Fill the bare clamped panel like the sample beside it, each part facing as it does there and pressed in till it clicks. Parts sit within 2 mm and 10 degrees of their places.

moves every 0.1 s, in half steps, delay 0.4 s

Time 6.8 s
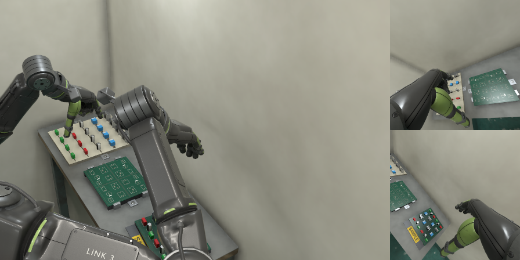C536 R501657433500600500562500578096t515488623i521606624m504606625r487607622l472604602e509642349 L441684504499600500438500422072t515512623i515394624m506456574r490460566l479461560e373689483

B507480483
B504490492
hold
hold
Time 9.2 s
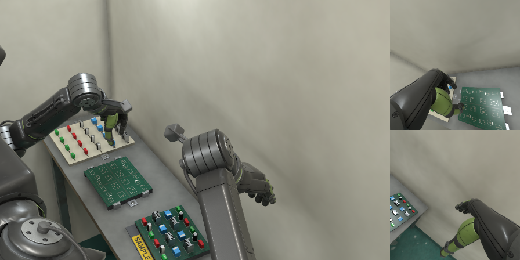C536 R530656405500600500573500568096t515488623i521606624m504606625r487607622l472604602e526642321 L455692506500600500466500406022t515480624i515429625m506456574r490460566l479461560e386689485

L406540579502452501500t502477492i503518492m500500498r500500498l500500498
L406538579502452501500t499510503i498486504m500500502r500500501l500500501e461494497
L406538579502452501500t499512504
L410538575500454500500
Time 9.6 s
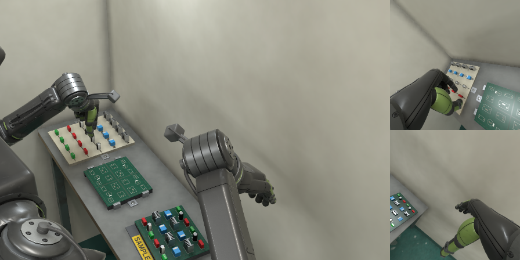C536 R530656405500600500573500568096t515488623i521606624m504606625r487607622l472604602e526642321 L435701524500600499502499400004t516469623i516442623m506456573r490460566l479461559e371691483

L419536566500458500500
L441532550502468501500
L462526532502480501500
L482518513502490501500
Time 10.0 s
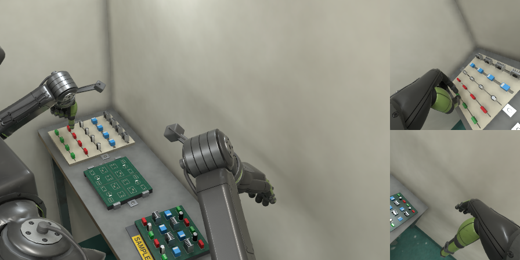C536 R530656405500600500573500568096t515488623i521606624m504606625r487607622l472604602e526642321 L414709541500600500538499407004t515467623i516439624m506456574r490460565l479461559e363690482

L494512503
L500506500500500500500
L501502498
hold
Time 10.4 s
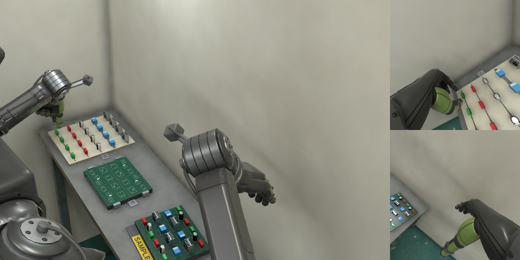C536 R530656405500600500573500568096t515488623i521606624m504606625r487607622l472604602e526642321 L401717553500600499559499419011t515472625i515435625m506456575r490460566l479461559e362690482

hold
hold
hold
hold
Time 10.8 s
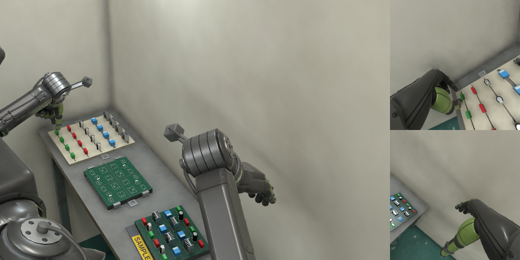C536 R530656405500600500573500568096t515488623i521606624m504606625r487607622l472604602e526642321 L400719554500600499560499420011t515472625i515435625m506456575r490460566l479461559e362690481

L499496497
L497494496
L496496498
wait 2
L500512500500504500500
L500526500502506501500
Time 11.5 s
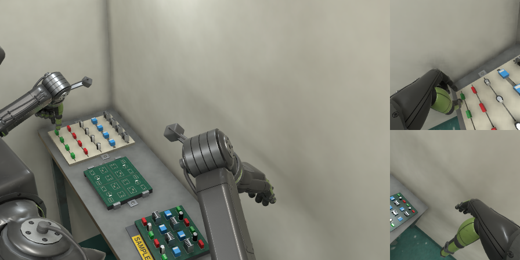C536 R530656405500600500573500568096t515488623i521606624m504606625r487607622l472604602e526642321 L400719553500600500560500420011t515472625i515435625m506456575r490460566l479461559e362690481

L499528497
L497522496
L499514497
L500508500t500494500i500504501
L498502499500498500500e500496504
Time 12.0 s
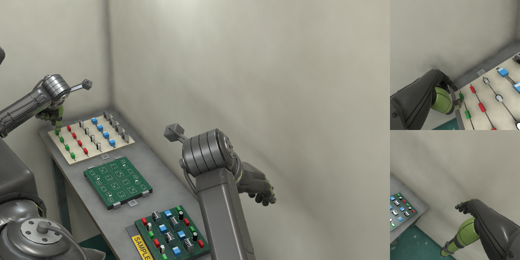C536 R530656405500600500573500568096t515488623i521606624m504606625r487607622l472604602e526642321 L400722554500600500558500419011t515472625i515435625m506456575r490460566l479461559e361691480

L499498497500496500500t500494500i500506500
L498498499t500495500i501508500
Lt500497499i501505499
L498500499t501490496i502510496m500500498r500500499l500500499
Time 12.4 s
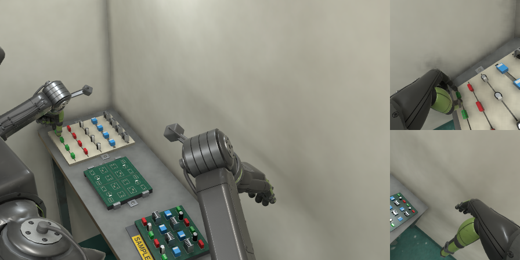C536 R530656405500600500573500568096t515488623i521606624m504606625r487607622l472604602e526642321 L400726554500600500558500419010t515471625i515435626m506456574r490460566l479461559e361692479

Lt502484494i503516493m500500497r500500497l500500497
Lt502481493i503517493m500500497l501500497
Lm500500497r500500497
Lt502483494m500500497r500500497l501499498
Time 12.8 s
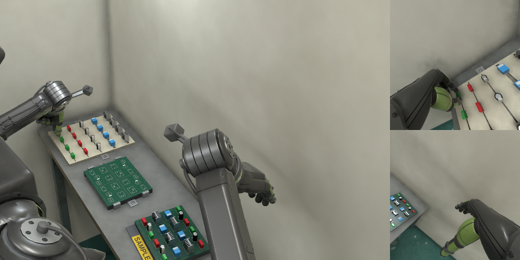C536 R530656405500600500573500568096t515488623i521606624m504606625r487607622l472604602e526642321 L400726554500600500560500420004t515467625i516440627m506456574r490460566l479461559e361691479

Lm500500497l500500498
Lm500500497r500500497l500500498
L499492497m500500497l500500498
L499484497m500500497r500499497l500499498
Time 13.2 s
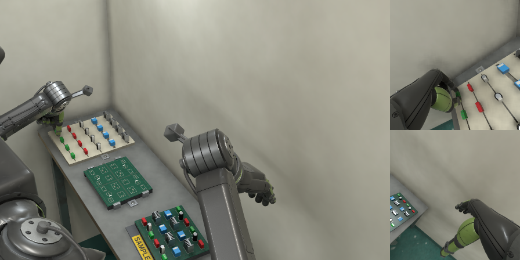C536 R530656405500600500573500568096t515488623i521606624m504606625r487607622l472604602e526642321 L400726554500600500560500420002t515465624i517441626m506456571r490460563l479461556e361691479

L504470497500506500500
L509460496500516500500t503483494m500500497l500499498
L521466486500534500500r499499499
L535478478498554499500
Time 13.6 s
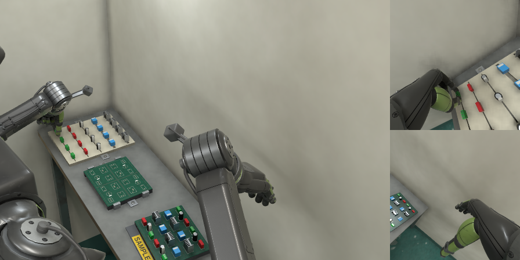C536 R530656405500600500573500568096t515488623i521606624m504606625r487607622l472604602e526642321 L400726553500600500560500420002t515465624i517441626m506456567r491460559l479460554e361691479

L545490472499574497500
L554496467501586498500m500499499r500499499l500499500e447480497
L557498465501590498500
L560498464499592497500
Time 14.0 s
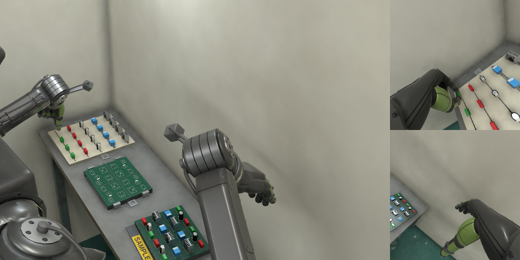C536 R530656405500600500573500568096t515488623i521606624m504606625r487607622l472604602e526642321 L402719552500600500548500412002t515465624i517441626m506456564r490459557l479459551e359690480

L559498466499592497500
L559498466499592497500
L559498466499592497500
L559496466499592497500
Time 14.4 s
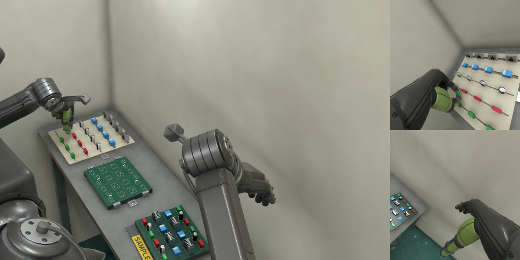C536 R530656405500600500573500568096t515488623i521606624m504606625r487607622l472604602e526642321 L414718546499600500490500401002t516465624i517441626m506455563r490458556l478458551e349686480

L559496466499592497500
L559496466500592496500
L559496466500592496500
L561496467501592498500
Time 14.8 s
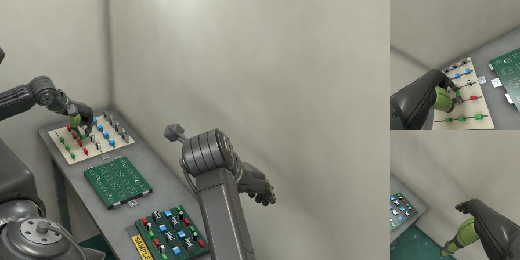C536 R530656405500600500573500568096t515488623i521606624m504606625r487607622l472604602e526642321 L427718538499600499429499430002t516465624i517441626m506455562r490458556l478458551e345679484

L561496467501594498500
L559496466501592498500
L555498468501586498500t504483494r500499499
L549502472501578498500
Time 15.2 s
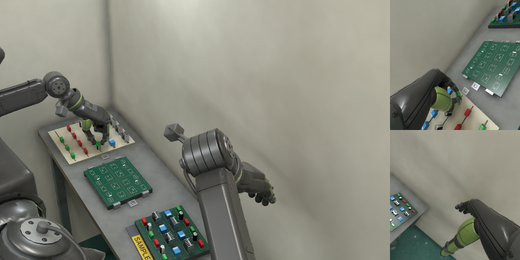C536 R530656405500600500573500568096t515488623i521606624m504606625r487607622l472604602e526642321 L440718531500600499400500491002t516465624i517441626m506455562r490458556l478458551e354676491

L535510478500558500500
L521516486500536500500
L508516493500518500500
L501508498t501483494
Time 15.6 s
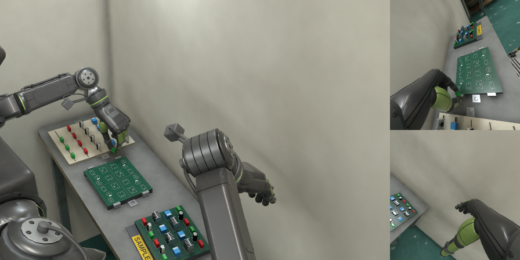C536 R530656405500600500573500568096t515488623i521606624m504606625r487607622l472604602e526642321 L453718525500600500417500556002t516465624i517441626m506455562r490457556l478458551e376675497

L498504499
hold
hold
hold
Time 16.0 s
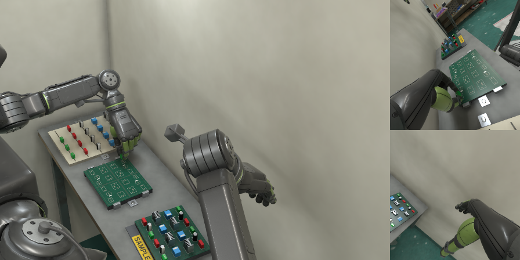C536 R530656405500600500573500568096t515488623i521606624m504606625r487607622l472604602e526642321 L459721521500600499438501579002t518465624i517441626m506455562r490457556l478458551e389673497

L499500502502508496500
L498502504503516495500
L499502502502514496500t500484494
L500502500501508498500
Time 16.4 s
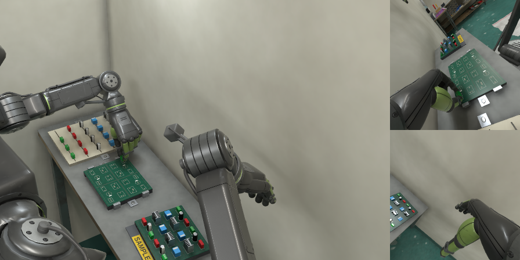C536 R530656405500600500573500568096t515488623i521606624m504606625r487607622l472604602e526642321 L459722521500600499438501579002t518465624i517441626m506455562r490457556l478458551e389673497

L500504500
hold
L496500498
hold
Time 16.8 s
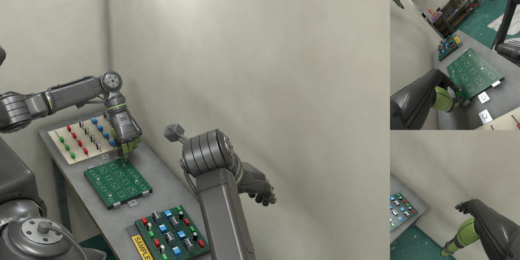C536 R530656405500600500573500568096t515488623i521606624m504606625r487607622l472604602e526642321 L459723522502600500445501583002t518465624i517441626m506455562r490457556l478458551e391673497

L498498499
L500498500
L499498502
L496498500
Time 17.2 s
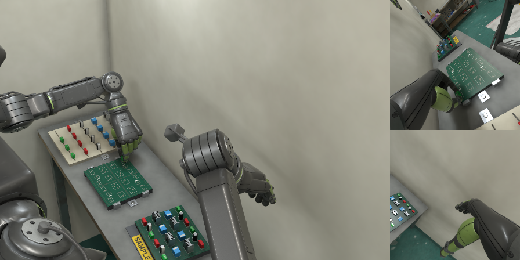C536 R530656405500600500573500568096t515488623i521606624m504606625r487607622l472604602e526642321 L459724522502600500446501584002t517465624i517441626m506455562r490457556l478458551e392673497

L496500498
hold
L499500497
hold
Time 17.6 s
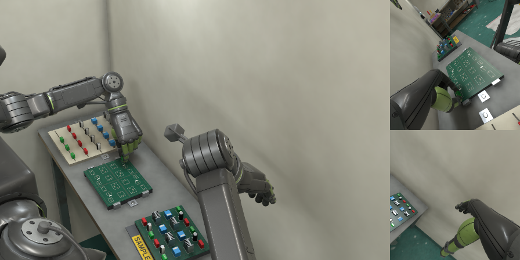C536 R530656405500600500573500568096t515488623i521606624m504606625r487607622l472604602e526642321 L459724522502600500446501584002t517465624i517441626m506455562r490457556l478458551e392673497

hold
hold
L498498499
L498494499499498502500
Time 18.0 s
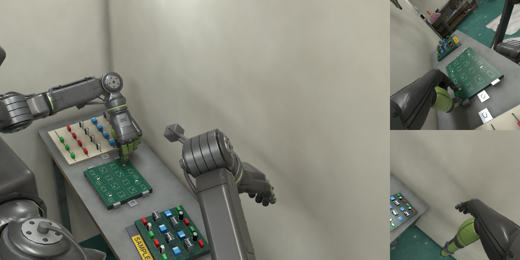C536 R530656405500600500573500568096t515488623i521606624m504606625r487607622l472604602e526642321 L459724522502600500446501584002t517465624i517440626m506455562r490457556l478458551e392673497

L496496498499496502500
L498498499499494502500
L498500499499496502500
L498500499
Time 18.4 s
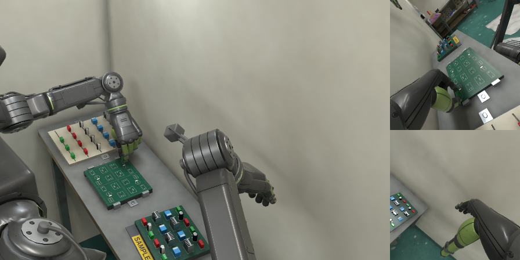C536 R530656405500600500573500568096t515488623i521606624m504606625r487607622l472604602e526642321 L459724522502600500446501584002t517465624i517440626m506455562r490457556l478458551e392673497

hold
L501500498
L498500499
L495500497
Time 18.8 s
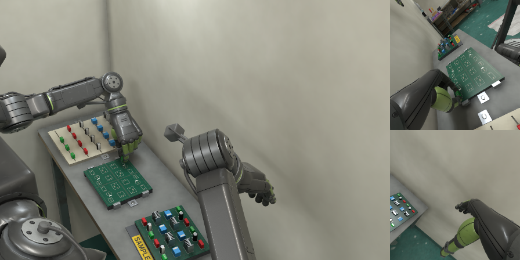C536 R530656405500600500573500568096t515488623i521606624m504606625r487607622l472604602e526642321 L459724522501600500443501582002t517465624i517440626m506455562r490457556l478458551e392673497

L494500499
L496500503
L499500502
L501502498
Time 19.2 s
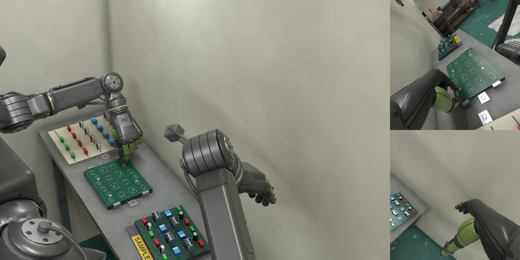C536 R530656405500600500573500568096t515488623i521606624m504606625r487607622l472604602e526642321 L459724522501600500443501582002t517465624i517440626m506455562r490457556l478458551e392673497

L499502497t501485496i502519493
hold
hold
hold
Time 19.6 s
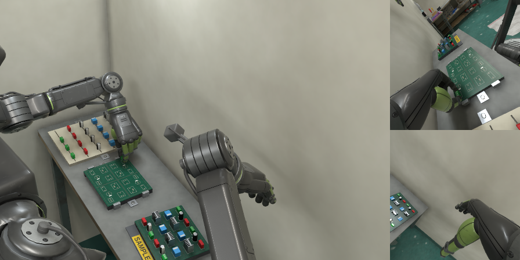C536 R530656405500600500573500568096t515488623i521606624m504606625r487607622l472604602e526642321 L459724522501600500443501582002t517464624i517440626m506455562r490457556l478458551e392673497

L498494499498500504500
L500492500495500509500t502483494i503517493
L502494501491500513500
L502498501489500517500
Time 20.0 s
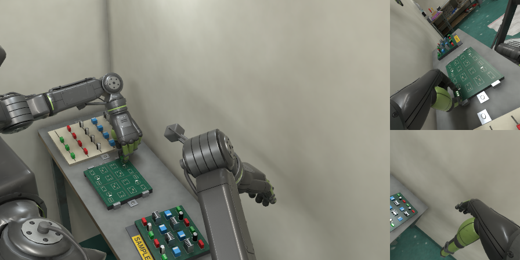C536 R530656405500600500573500568096t515488623i521606624m504606625r487607622l472604602e526642321 L459725522500600500443501582003t516466625i516441626m506455562r490457556l478458551e392673497

L502500501492500511500
L500500500497500505500
L498500499
hold
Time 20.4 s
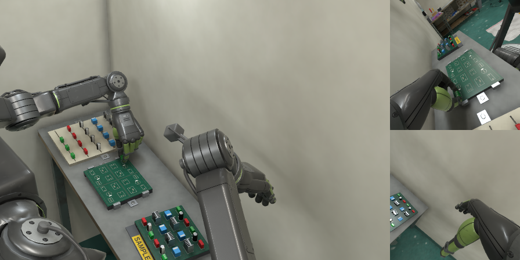C536 R530656405500600500573500568096t515488623i521606624m504606625r487607622l472604602e526642321 L459724522493600494443501582003t516466625i517441625m506455562r490457556l478458551e396671497

L499496497
L498498495
L496498495
L494498499
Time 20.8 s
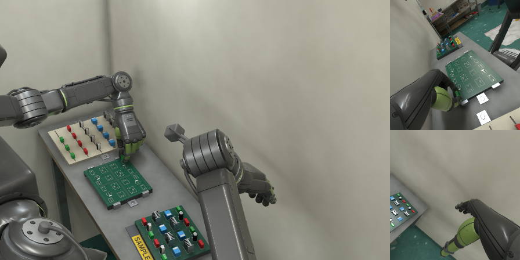C536 R530656405500600500573500568096t515488623i521606624m504606625r487607622l472604602e526642321 L459725522489599492443500582003t516466625i517441625m506455562r490457556l478458551e402668497

L496498503
hold
L500498500
hold
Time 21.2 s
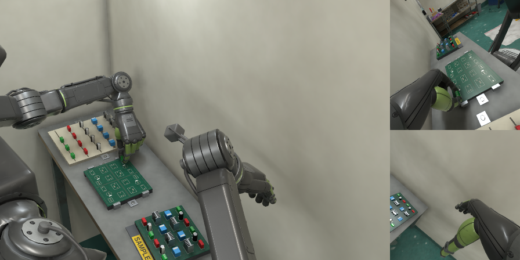C536 R530656405500600500573500568096t515488623i521606624m504606625r487607622l472604602e526642321 L459724522489599492443500582003t516466625i517441625m506455562r490457556l478458551e401669497

L499500497
hold
hold
hold
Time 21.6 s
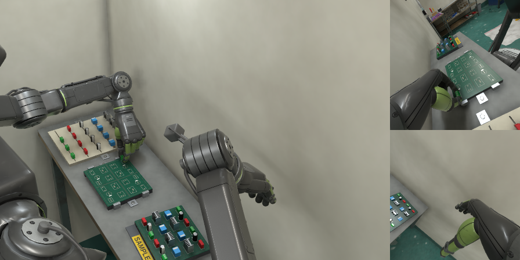C536 R530656405500600500573500568096t515488623i521606624m504606625r487607622l472604602e526642321 L459725522489599492443500582003t516466625i517441625m506455562r490457556l478458551e401668497

Lt501491497i501509497
Lt500499500i500501500
Lt500502500i500498500
Lt500504500i500496500
Lt500504500
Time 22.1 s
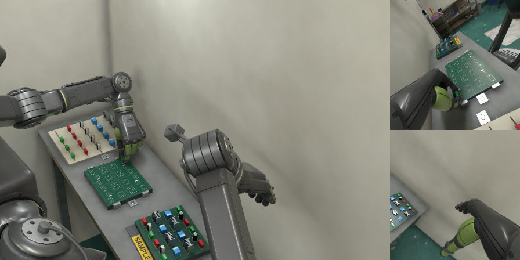C536 R530656405500600500573500568096t515488623i521606624m504606625r487607622l472604602e526642321 L459725522489599492443500582003t516466625i517441625m506455562r490457556l478458551e401669497

hold
Lt500504500
hold
L497496501t500504500
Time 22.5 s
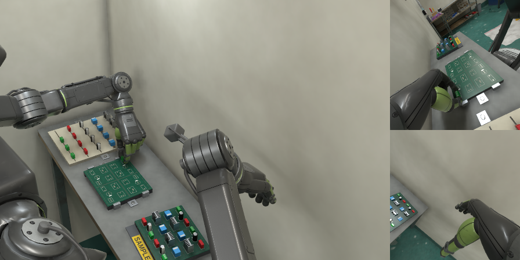C536 R530656405500600500573500568096t515488623i521606624m504606625r487607622l472604602e526642321 L459725522489599492443500582007t516468624i517437626m506455562r490457556l478458551e401669497

L497492501
L496484498501500498500t500501500m500501503r500501502l500501501
L497474496502500496500t499499500i499500499m500501506r500504503l501502505
L496474495506498494500r500501505l500501503
L496484495508496489500m500502505r500501503l501502503
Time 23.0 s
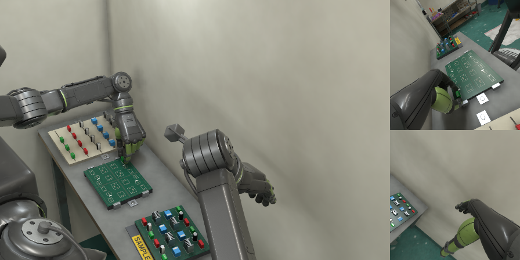C536 R530656405500600500573500568096t515488623i521606624m504606625r487607622l472604602e526642321 L459725522489599492443500582011t516471624i517436626m506455562r490457556l478458551e401668497

L496494495509494487500m500500506r500499505l501502503
L495498497508494489500
L496498498505498491500i499499500m500499503r500499503l500500502
L499500497m500500502r500500502l500500502
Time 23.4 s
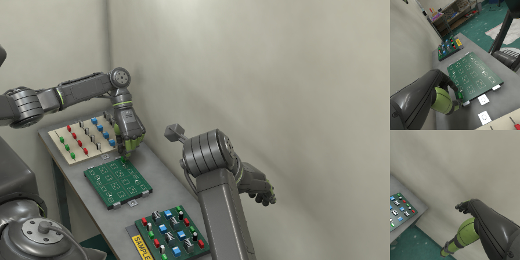C536 R530656405500600500573500568096t515488623i521606624m504606625r487607622l472604602e526642321 L459720522491599494443500582011t516472624i516436625m506456567r490460559l478460555e397669498

L499500497501500498500
Ll500500501
Lr500501501
hold
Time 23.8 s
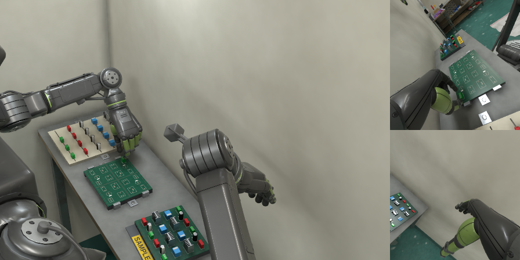C536 R530656405500600500573500568096t515488623i521606624m504606625r487607622l472604602e526642321 L459720522499600500440500580011t515472624i516436625m506456573r490459564l479462558e390673498

hold
L497506501500506500500
L497514501502512501500
L498516499
L499514497
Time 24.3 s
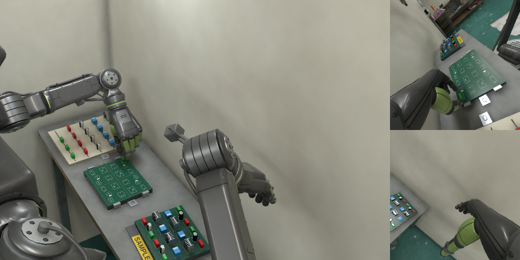C536 R530656405500600500573500568096t515488623i521606624m504606625r487607622l472604602e526642321 L459720521500600500440500580011t515472624i515435625m507457574r490460566l478461559e389673498

L498508499
L498504499t499495500i500503500
L498500499500498500500
L498500499500496500500t500495500i501504500
